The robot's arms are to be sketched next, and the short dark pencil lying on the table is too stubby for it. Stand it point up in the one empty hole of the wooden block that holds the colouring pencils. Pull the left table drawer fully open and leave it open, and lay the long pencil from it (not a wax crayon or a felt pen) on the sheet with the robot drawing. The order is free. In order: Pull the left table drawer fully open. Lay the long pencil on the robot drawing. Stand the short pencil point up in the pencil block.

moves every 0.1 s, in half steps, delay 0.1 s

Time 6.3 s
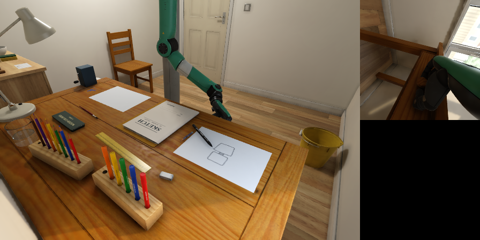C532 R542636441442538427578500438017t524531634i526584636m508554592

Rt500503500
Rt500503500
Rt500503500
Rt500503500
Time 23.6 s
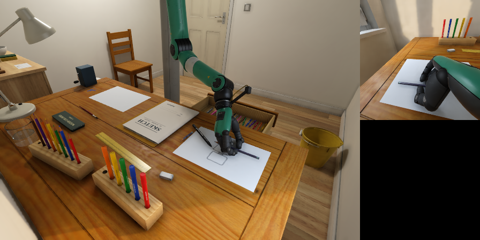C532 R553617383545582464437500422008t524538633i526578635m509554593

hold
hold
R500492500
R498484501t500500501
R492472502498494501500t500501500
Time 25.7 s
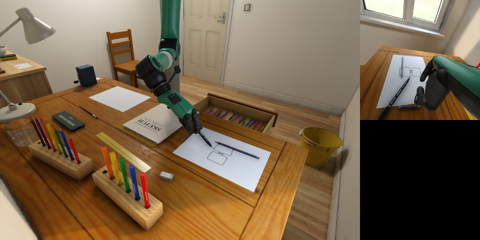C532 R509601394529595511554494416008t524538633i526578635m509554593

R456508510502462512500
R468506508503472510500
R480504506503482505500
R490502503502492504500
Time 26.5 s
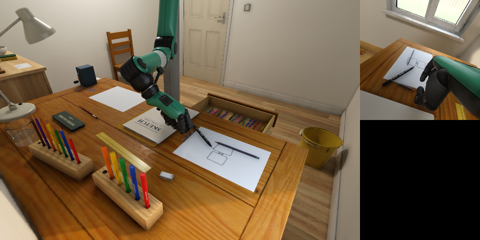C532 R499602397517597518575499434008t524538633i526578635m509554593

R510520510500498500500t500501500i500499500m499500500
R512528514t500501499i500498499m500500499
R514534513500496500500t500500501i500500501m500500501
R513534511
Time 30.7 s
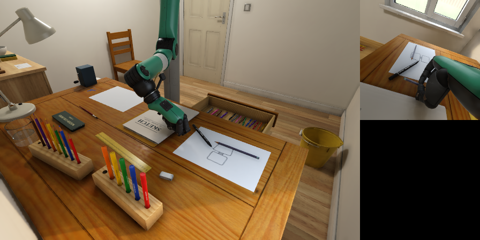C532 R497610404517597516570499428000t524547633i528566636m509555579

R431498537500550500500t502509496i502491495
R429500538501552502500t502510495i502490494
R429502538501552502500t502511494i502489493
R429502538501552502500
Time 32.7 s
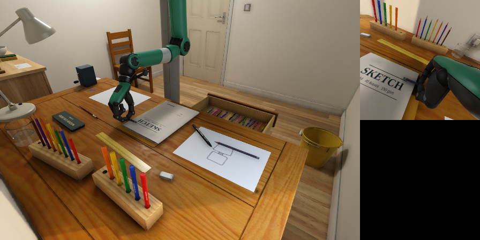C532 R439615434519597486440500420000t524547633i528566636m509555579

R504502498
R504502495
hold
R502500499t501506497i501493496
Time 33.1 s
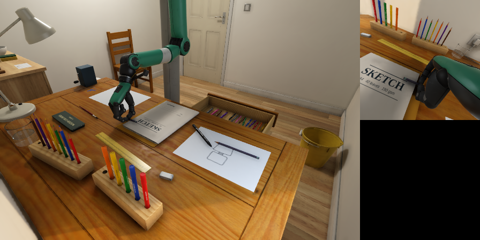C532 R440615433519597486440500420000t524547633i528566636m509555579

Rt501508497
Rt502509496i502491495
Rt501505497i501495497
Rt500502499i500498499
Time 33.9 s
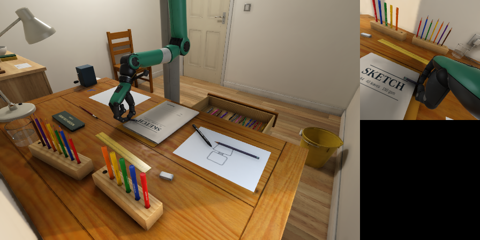C532 R440615434519597486440500420000t524545633i528567636m509555579

Rt500494500i499508500m500499504
Ri499508500m500500507
Rt500498500m500500507
Rm500500508
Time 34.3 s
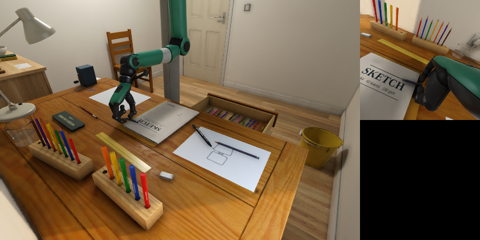C532 R440615434519597486440500420005t524540633i527576636m509555584

R500500500m500500507
R500500500497500495500m500500505
R498502501492500489500
R498502501486500482500m500500501
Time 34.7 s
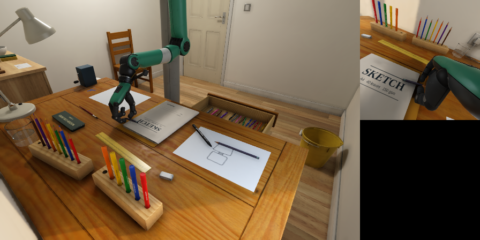C532 R440615433523596483441500420005t524540633i526577636m509555592

R499502503483500477500
R499504503481500474500
R498504501481500474500
R500504500482500475500
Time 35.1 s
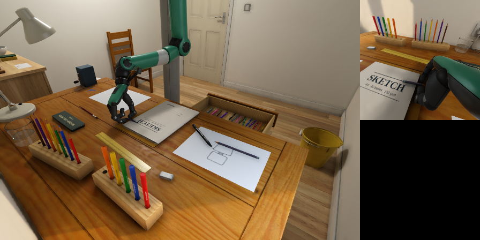C532 R440615433538588472441500419005t524540633i526577636m509555592

R500504500482500475500
R500504500481500474500
R500504500482500475500
R500504500485500481500
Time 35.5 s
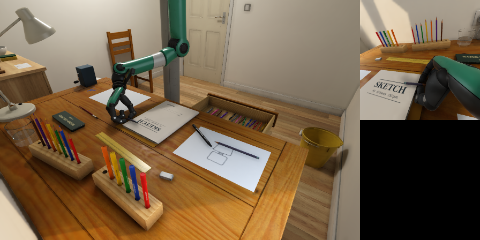C532 R441615433555573459441500419005t524540633i526577636m509555592

R500504500490500485500
R500502500
R500500500499500498500
hold
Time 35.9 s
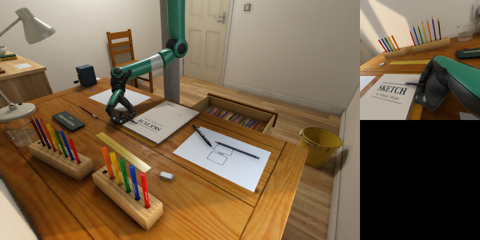C532 R441616433560567456441500419005t524540633i526577636m509555592

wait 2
Rt500505500i501494499
hold
Rt500504500i501495500
Rt500503500i500495500
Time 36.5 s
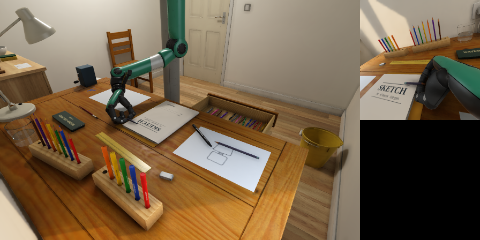C532 R441616433560567456441500419000t524544633i527572635m509555592

Rt500499499i500499499
Rt501503497i501496497m500500498
Rt501507496i501494496m500499496
Rt501508496i501493496
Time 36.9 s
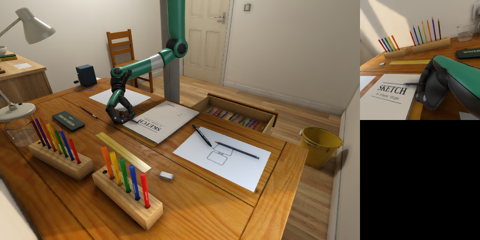C532 R441616433560567456441500419000t524545632i528570634m509555591

Rt501508497i501493497m500500496
Rm500500496
Rm500500496
Rt501508497i501492496m500500496
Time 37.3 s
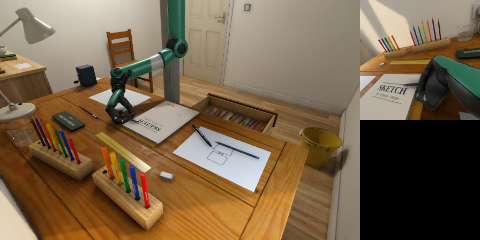C532 R441616433560567456441500419000t524546632i527569634m509554586

Rm500500496
R500496500
R498492501501500502500m500501497
R495486503505500509500
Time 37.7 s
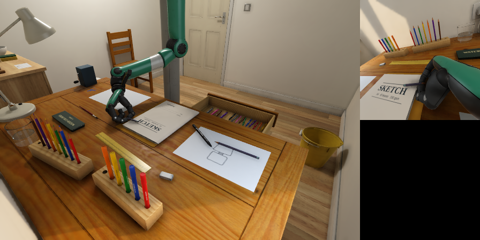C532 R441615433560567456441500419000t524546632i527569634m509554581

R490480507511500517500
R486478512518500525500
R481476515522500529500
R478476514524500532500
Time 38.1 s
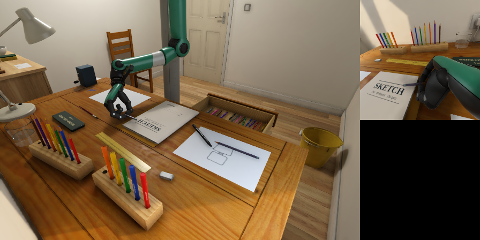C532 R438611435549579464441500419000t524546632i527569634m509555580

R480480513525500534500
R482482514525500534500
R485482510524500532500
R491488505524500532500
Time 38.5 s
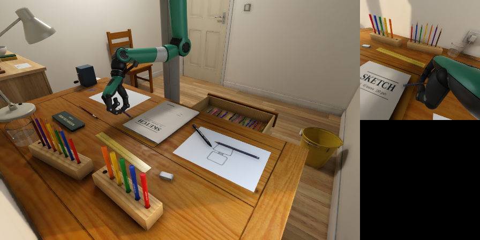C532 R433608439526595481441500420000t524546632i527569634m509555580

R498498501524500532500
R507502496519500526500
R515500490512500518500
R519496485507500510500
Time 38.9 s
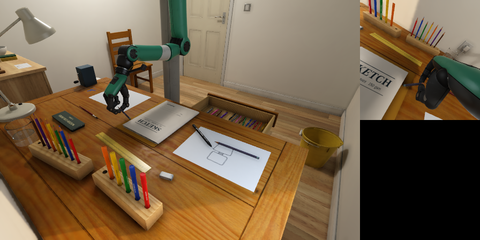C532 R432607439505600496440500420000t524546632i527569634m509555580

R521492484
R521490484498498496500
R521490484497498495500
R519492485495500496500t501506498i501495498m500501499
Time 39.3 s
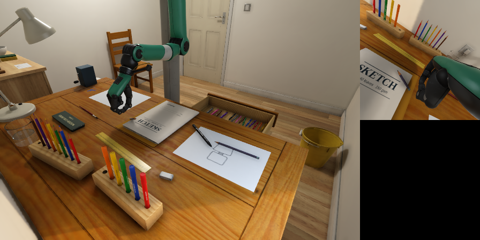C532 R437605436504600497441500419000t524550631i528565633m509555580

R519496485495500496500
R511498492498500496500i501494498
hold
Rt501507497
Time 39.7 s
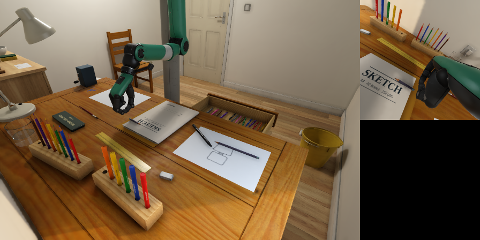C532 R440605433506600496441500420000t524550631i528565633m509556579

Ri501494497
Rt501504498i501497499m500499502
Rt501496500i500505501m500499506
Rt500490502i498512502m500497510
Rt500489502i498513502m500499510
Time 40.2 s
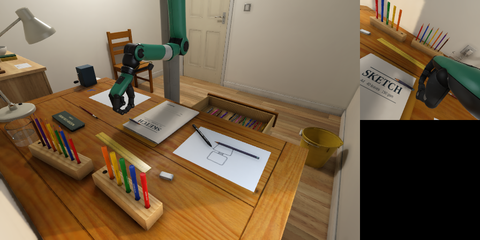C532 R440605434506600495441500419000t524546632i528570635m509554585

Ri499508501m500500508
Rt500497500
hold
hold
Rt500501500i499499500
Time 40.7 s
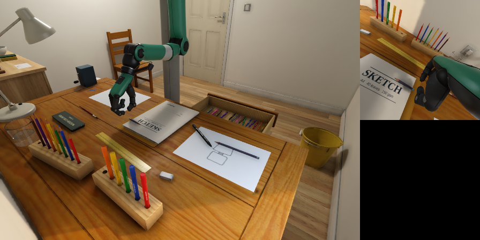C532 R440605434506600495441500419007t524539633i526578636m509554593

hold
Ri500499500
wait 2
R504500495
R511502492498502496500
R522504486494504492500
R532504479491506491500
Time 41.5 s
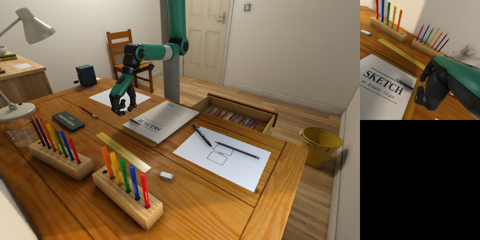C532 R442605432508600494440500420006t524539633i526577636m509554593

R536508474490506490500
R538514473491506487500
R533518478492506489500
R523522483494504492500
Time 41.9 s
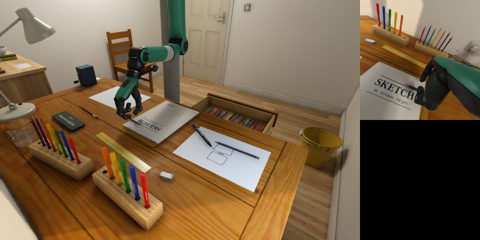C532 R449607427515598488436500423006t524539633i526577636m509554593

R513524491495502496500
R505524497
R501520502
R500512500
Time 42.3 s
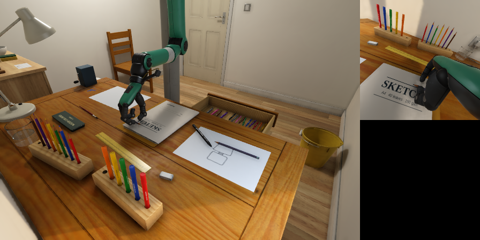C532 R453613424518597484435500424006t524539633i526577636m509554593

R500506500
hold
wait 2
R500500500
R500502500
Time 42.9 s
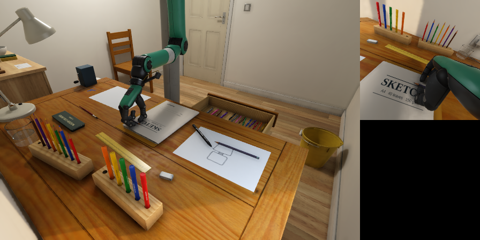C532 R453614424518597484435500424006t524539633i526577636m509554593

hold
R500502500
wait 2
Rt500503500i500496500
Rt500504500i500495500
Ri501495500
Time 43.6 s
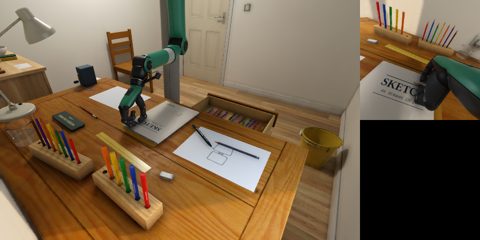C532 R453614424518597484435500424005t524540633i526576636m509554593

Rt500503500i501495500
Rt500503500i501495500
Ri500495500
R499502498t500503501i500496500
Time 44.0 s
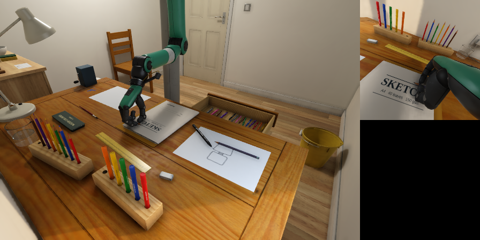C532 R453614424518597484435500424000t524545633i528568636m509554593

Rt500499500i500499499
R500502500t500502499i500497498m500500498
Rm500500497
Rt500503499m500500496
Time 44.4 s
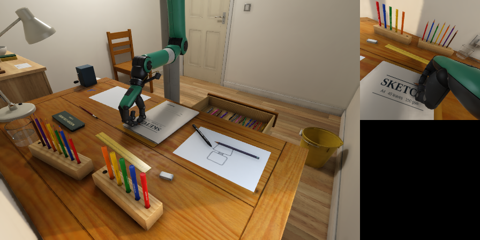C532 R453614424518597484435500424000t524545633i528567635m509554593

R500500500i500496499m500500497
Rt501504499i501496498m500500497
Rt500505498i501495497m500500497
Rm500500496
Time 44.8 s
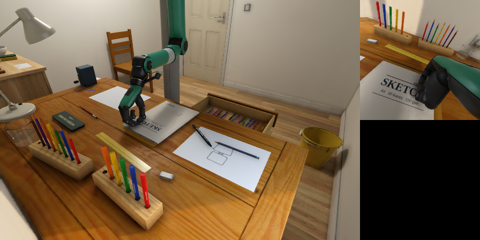C532 R453614424518597484435500424000t524546633i528566635m509554588

R500498500i501495498m500500496
R500494500m500500496
R504490498m500500496
R513486491
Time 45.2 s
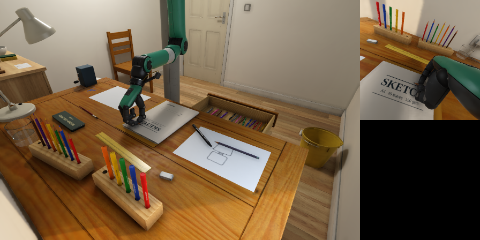C532 R453613424518597484435500424000t524546633i528566636m509554582

R526484481m500501497
R546486467
R560492455500498500500t501506498i501495497m500501499
R568498450501496502500t501507497i501494496
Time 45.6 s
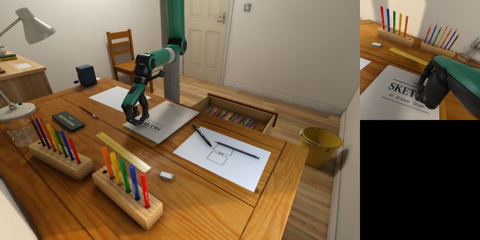C532 R459611420518597484435500424000t524546633i528566636m509555579

R574500447t501508497i501493496
R574500447502496499500t501509496i501491495
R570500449t501510495i502490494
R562504455t501511495
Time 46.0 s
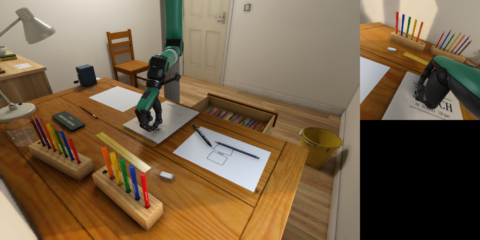C532 R477611407517597486437500422000t524546633i528566636m509556579

R551510464500498500500
R532514476
R518514486499498498500
R506512494t501510495
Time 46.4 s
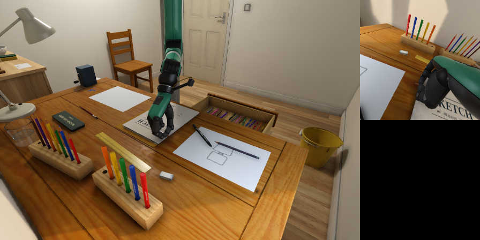C532 R486613400517598486438500422000t524546633i528566636m509556579

Rt501507497i501493496m500500499
R500502500t501504498i501495497
hold
hold
